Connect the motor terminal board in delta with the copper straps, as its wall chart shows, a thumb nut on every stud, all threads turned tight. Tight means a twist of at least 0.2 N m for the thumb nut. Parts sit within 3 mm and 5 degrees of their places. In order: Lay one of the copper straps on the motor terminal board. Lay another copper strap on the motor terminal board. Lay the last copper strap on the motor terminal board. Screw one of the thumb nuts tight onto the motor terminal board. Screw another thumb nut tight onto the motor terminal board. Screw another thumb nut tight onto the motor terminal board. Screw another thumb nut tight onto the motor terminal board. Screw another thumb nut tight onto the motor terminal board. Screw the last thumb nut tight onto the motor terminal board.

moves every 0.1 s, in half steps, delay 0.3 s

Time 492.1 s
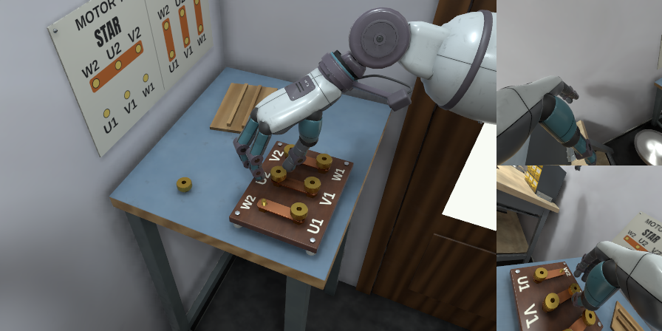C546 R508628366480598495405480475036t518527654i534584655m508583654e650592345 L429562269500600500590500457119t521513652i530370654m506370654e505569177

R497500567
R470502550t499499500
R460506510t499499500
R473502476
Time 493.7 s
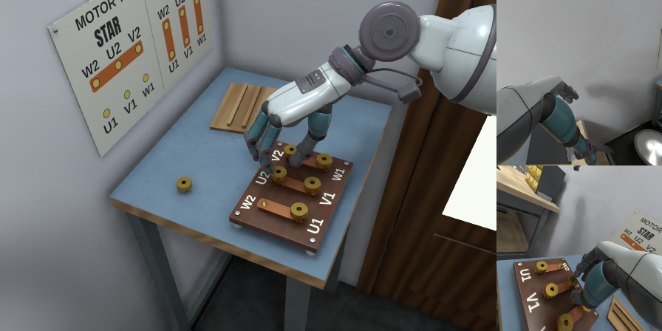C546 R510629373480598494405479475030t521533653i534584655m508583654e648590348 L429562269500600500591500457119t521513652i530370654m506370654e505569177

R508498450
R523500467t505507500e527510487
R537500498t504508499
R525502542t501502500
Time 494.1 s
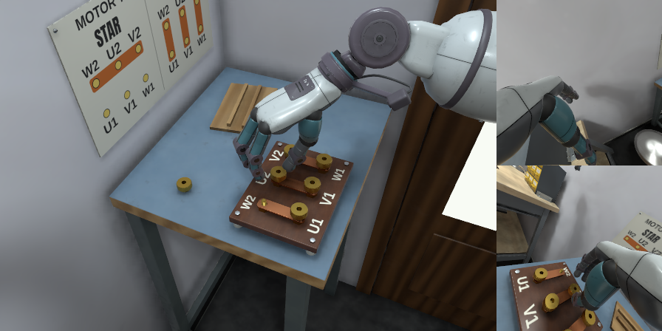C546 R508628366480598495405480475037t518526654i534584655m508583654e650591346 L429562269500600500590500457119t521513652i530370654m506370654e505569177

R499502568
R470502550
R459504512t499499500
R473502476
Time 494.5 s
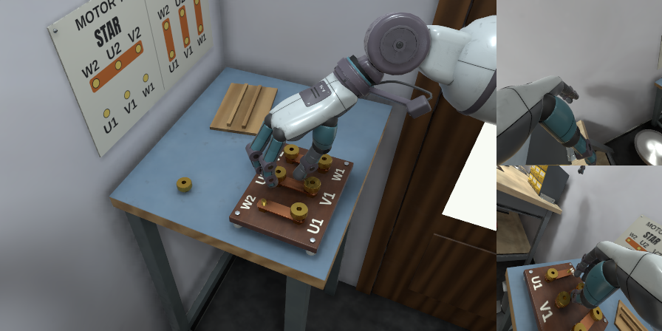C546 R513628368480598495405479475029t522534653i534584655m508583654e653590347 L429562269500600500591500458119t521513652i530370654m506370654e505569177

R495496463
R507494455
R508498450
R522500469t505506499
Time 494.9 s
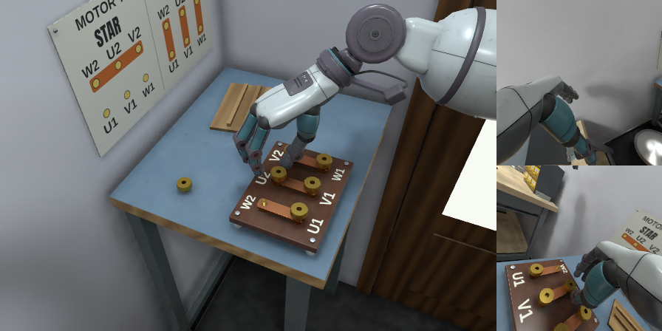C546 R507629370480598495405480475032t519531654i534584655m508583654e648590347 L429562269500600500591500457119t521513652i530370654m506370654e505569177

R537500498t504507499
R525500542t501502500
R497502567
R470502550t499499500
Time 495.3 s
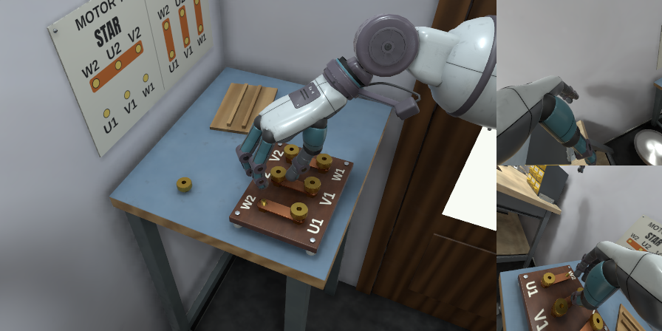C546 R511628363480598495405479475031t522532653i534584655m508583654e654591346 L429562269500600500591500457119t521513652i530370654m506370654e505569177

R459506512
R475502477
R498496463
R507494455
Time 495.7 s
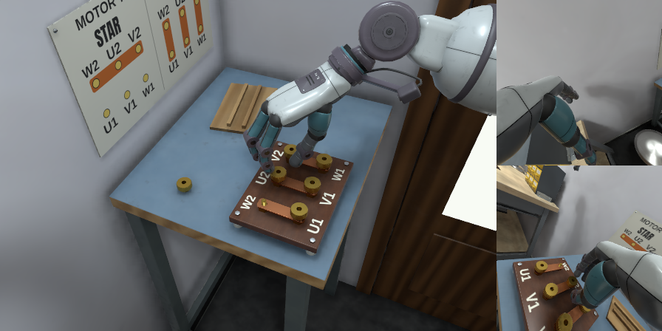C546 R510629373480598494405479475030t522533653i534584655m508583654e648590348 L429562269500600500591500457119t521513652i530370654m506370654e505569177

R504496453t503503500
R511500471t504506500
R519502500501498498500t503507499
R512504522503492488500t501502500
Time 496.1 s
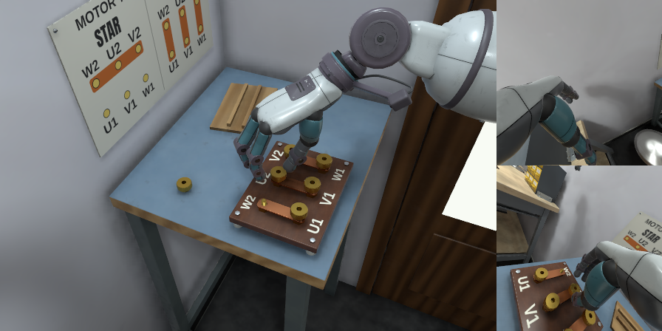C546 R508628366480598495405480475036t518527654i534584655m508583654e650591346 L429562269500600500590500457119t521513652i530370654m506370654e505569177

R499506528504486479500
R493508519507480474500t499499500
R496512507510472473500t499501500i500497500
R498508499509448482500t499505500i500493500m501496501
